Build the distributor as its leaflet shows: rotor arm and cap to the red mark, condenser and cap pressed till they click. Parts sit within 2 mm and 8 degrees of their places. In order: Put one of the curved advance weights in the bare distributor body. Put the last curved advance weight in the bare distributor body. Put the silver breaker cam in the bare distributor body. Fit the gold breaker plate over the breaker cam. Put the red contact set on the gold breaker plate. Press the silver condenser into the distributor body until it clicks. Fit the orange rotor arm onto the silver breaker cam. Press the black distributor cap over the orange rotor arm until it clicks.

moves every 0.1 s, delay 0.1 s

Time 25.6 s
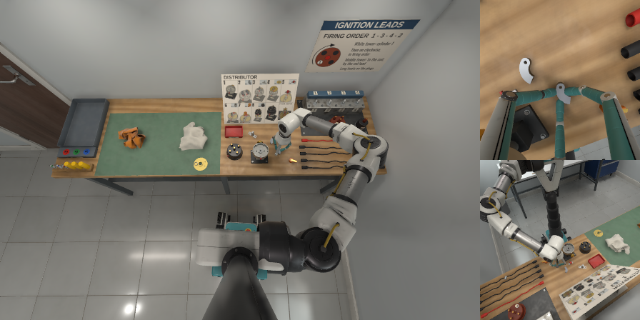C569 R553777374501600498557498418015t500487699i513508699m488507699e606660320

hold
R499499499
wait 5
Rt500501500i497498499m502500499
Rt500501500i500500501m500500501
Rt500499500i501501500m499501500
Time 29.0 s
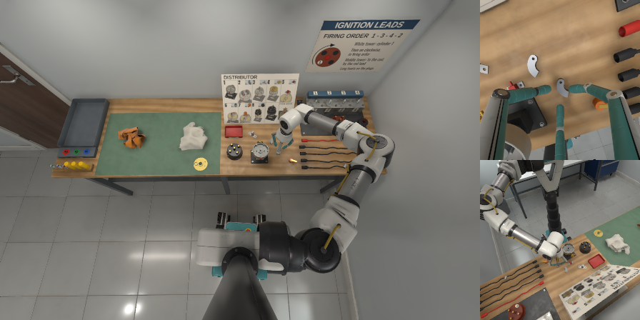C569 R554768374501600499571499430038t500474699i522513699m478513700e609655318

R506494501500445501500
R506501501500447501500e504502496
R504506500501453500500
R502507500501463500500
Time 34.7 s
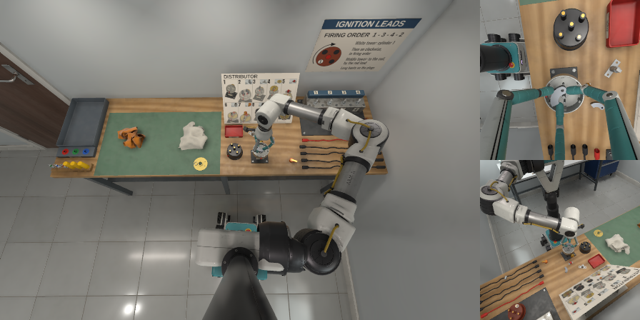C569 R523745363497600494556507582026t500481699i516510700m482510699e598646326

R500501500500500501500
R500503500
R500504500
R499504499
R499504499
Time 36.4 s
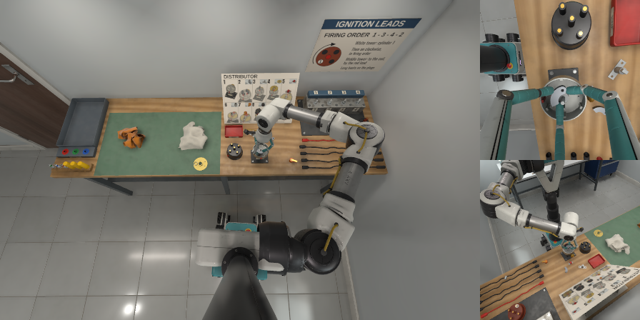C569 R523753364496600494556507582026t500480699i516510700m482510699e598650326

hold
hold
hold
R499499499500499500500t500501500i499499500m501500500
R499499499499498501500t500501500i499500500m500500501
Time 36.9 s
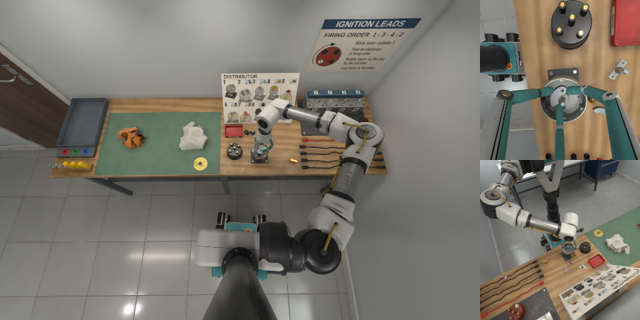C569 R523753364496600494556507582026t500480699i516510700m482510699e598650326

R499498500497498502500t500499500i501501500m499501500
R500498501494499504500t500498500i502501500m498501500
R501499501492503505500
R501499501491507506500m499500500
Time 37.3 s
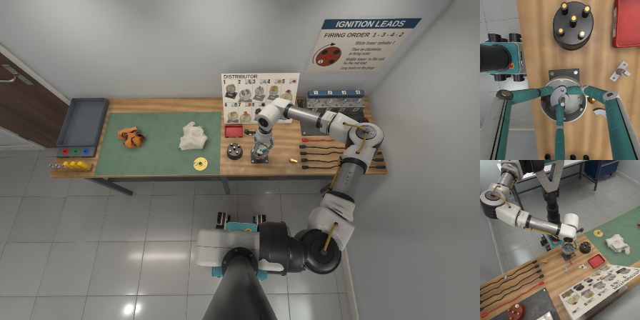C569 R523753364494599490555512583030t500479699i518511700m481511699e599652326

R501498500491511507500t500499500i502501500
R501498500491514508500
R501499499491515508500
R501499500491515509500
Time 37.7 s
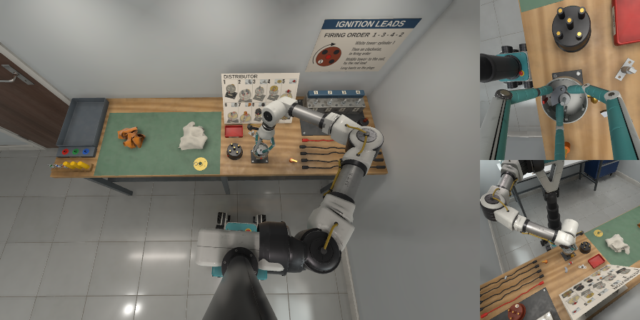C569 R523753363484597481563525574033t500477700i520512700m480511699e601656324

R501498500492515508500
R502499499493514508500
R501499498495512506500m500501500
R500499498496509504500
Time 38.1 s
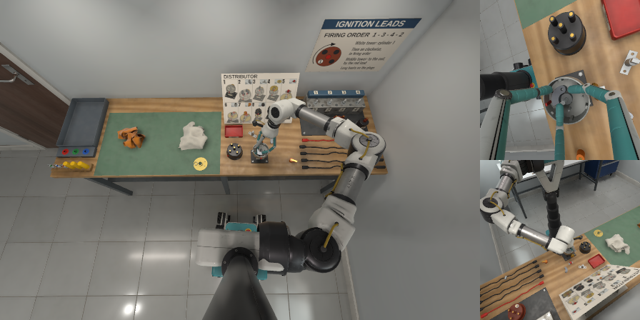C569 R523753363472593476571537561033t500477700i520512700m480511699e605660321

R499499499498506503500
hold
hold
hold
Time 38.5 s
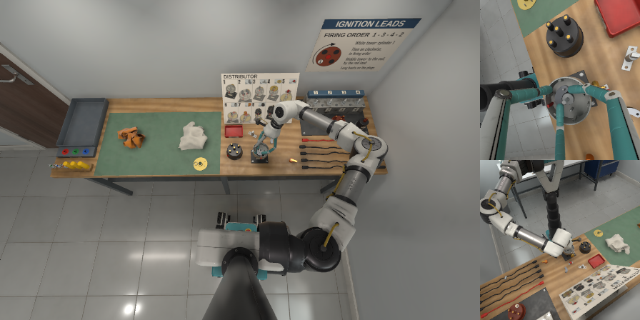C569 R523753363468591476573540555033t500477700i520512700m480512699e606661320

R499492499
R499485500500500499500t500497500i502501500m498501500
R502475503500502498500m497501500e502485500
R507470509500506496500i502501500e502481500
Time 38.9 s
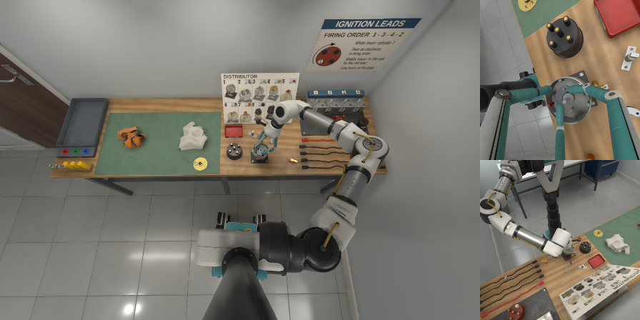C569 R523750363468592476573540555036t500476700i521512700m479512699e606659319

R518476523500516491500e499478503
R529489535500526485500
R536506543501536479500
R537518546502543477500
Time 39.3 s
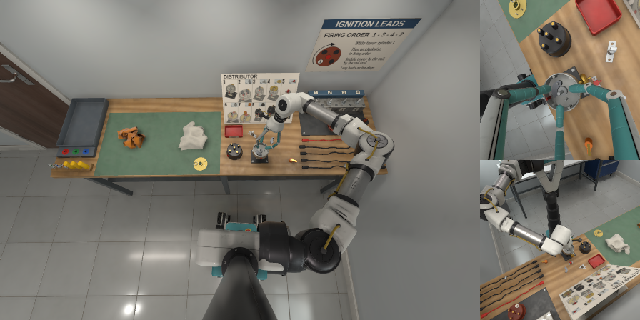C569 R529744371474595481586532540039t500474700i522513700m477513699e605652321

R535530543504546477500
R531539539506546479500
R524544530508540482500
R518543522507532486500
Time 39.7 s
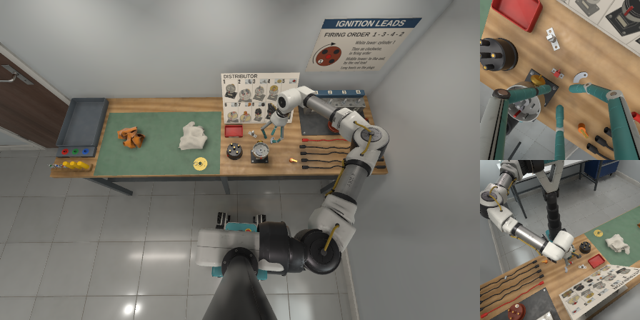C569 R542754386491599493599508493039t500474700i522513700m477513699e599651325

R510537512506521491500
R505528506
R502517502
hold
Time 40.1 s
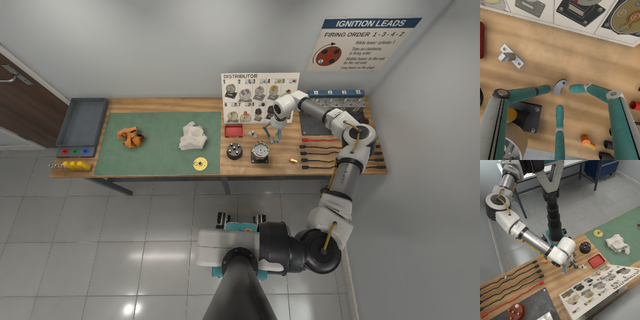C569 R546766391500600499596500471039t500474700i522513700m477513699e596655327

hold
hold
hold
R499503499500501500500
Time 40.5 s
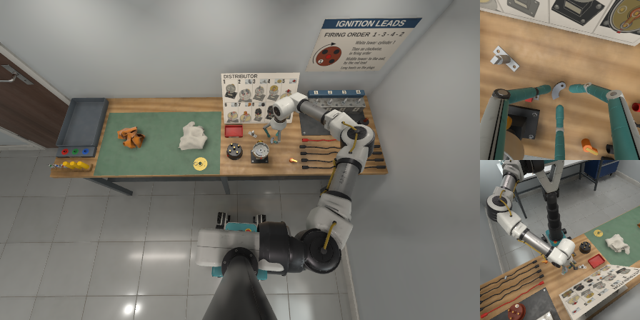C569 R547768391500600500595500470039t500474700i522513700m477513699e595655327

R499508498
R499514498
R499517499500501500500e494508502
R499516499e494509502
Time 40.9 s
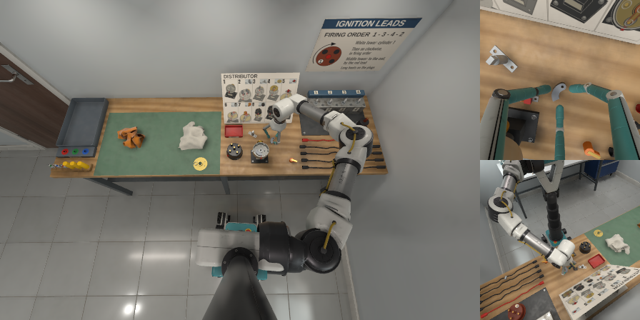C569 R546771391500600500595500469039t500474700i522513700m477513699e595658328

R499513499
hold
R500503499
hold
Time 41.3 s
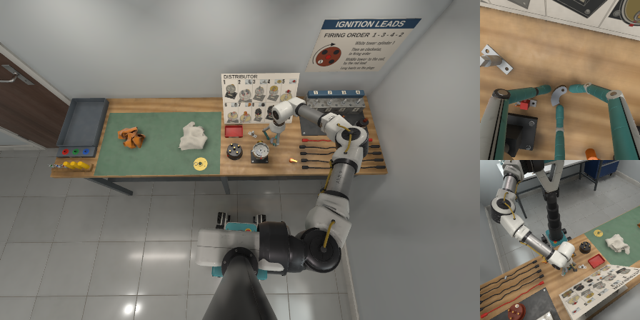C569 R546776391500600500595500468039t500474700i522513700m477513699e593660328

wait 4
R500500499i501500500
hold
hold
Rt500506500i496498500m505498500
Rt500510500m509495500
Rt500505500i496498500m504498500
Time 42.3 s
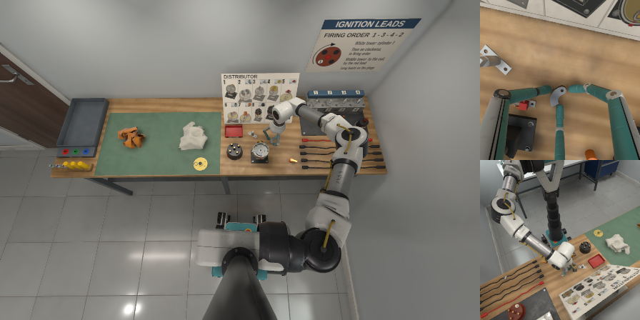C569 R547776391500600500595500468030t500480700i519511699m482511699e594660328

Ri496498500
Ri496497500m499500500
Rt500501500i500499500m501499500
Rt500503499i499499499m503498499
hold
hold
R499499499i498499500
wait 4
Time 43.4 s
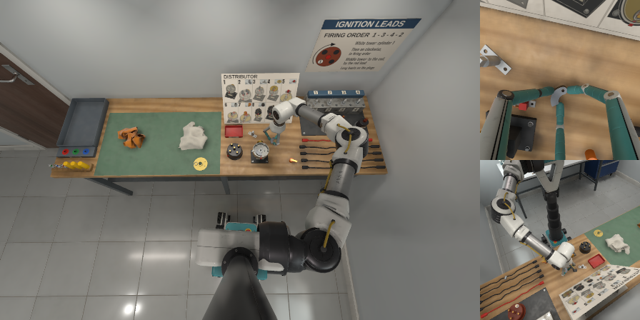C569 R547776391500600500595500468027t500481699i518510699m483510699e594660328

R499497499
R499494499
R499488499500501499500
R499481499501503499500
R498473498501509500500
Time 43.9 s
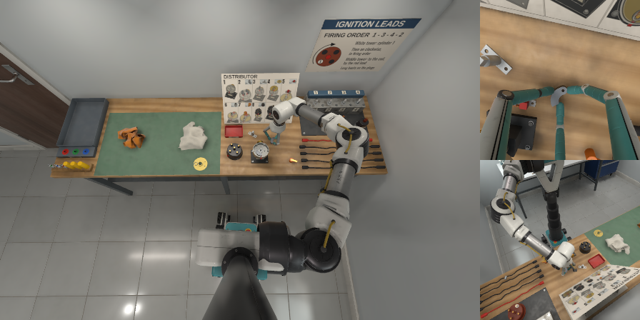C569 R547774391500600500595500468027t500481699i518511700m483510699e594658328

R497466496501519500500
R496461495501531500500
R494458493501540500500
R492459490502546500500
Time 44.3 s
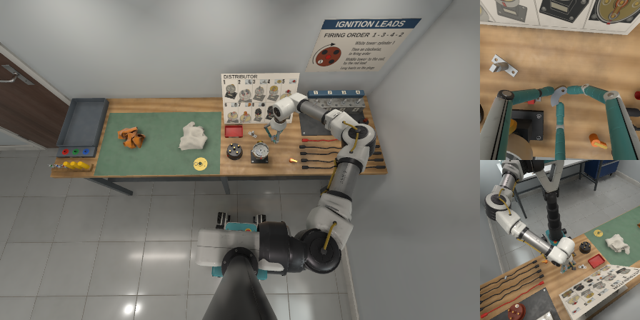C569 R546764390501600501585500448027t500481699i518511700m483510699e597651327

R490461487502549500500
R487464484502550500500e505473495
R485467481502551500500e504473495
R482471477502551501500e503474495
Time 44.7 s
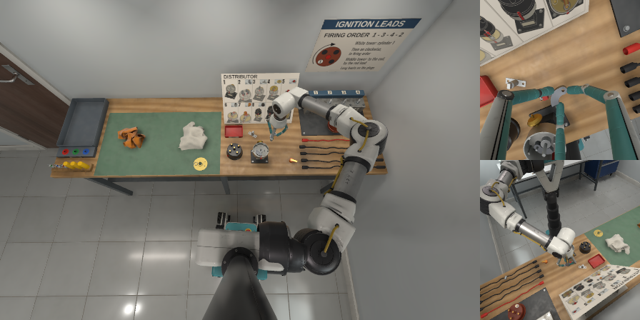C569 R543752386501600503547502412027t500481699i518511700m483510699e599642325

R480476474502551501500e501477496
R478483471502550501500e500482497
R475489468502550502500e496482499
R474496466502548502500e494486501
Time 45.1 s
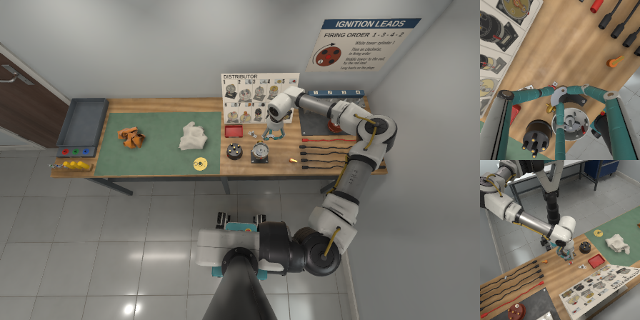C569 R537745379502600505493505400027t500481699i518511700m483510699e598635324

R474503466502544502500e492491503
R477508470502535501500
R483512477501523501500
R488511484500513501500
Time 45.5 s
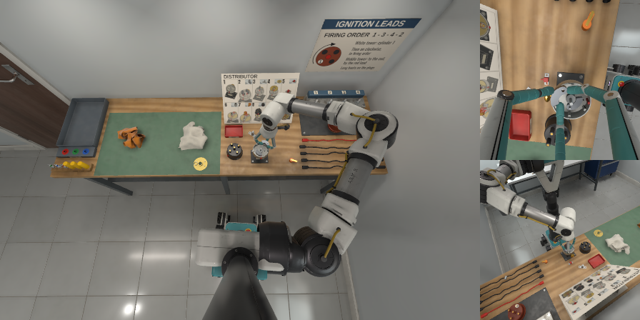C569 R530746369503600507450507414027t500481699i518511700m483510699e596632325

R493508491
hold
hold
hold
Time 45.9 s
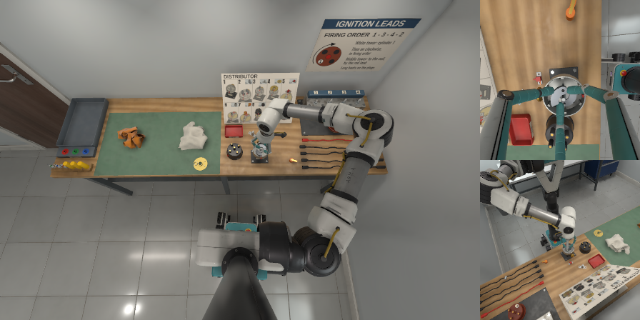C569 R528749366503600506443507418027t500481699i518511700m483510699e595633326

hold
R499498499500499499500
R500498499500496498500
R500500500
R499502500500497499500
R499504499
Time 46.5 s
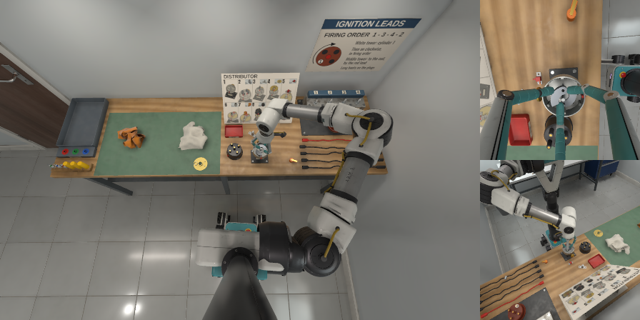C569 R528749366504600506446507416027t500481699i518511700m483510699e594633326

R499505499
R499506499
R499506499
R499506499
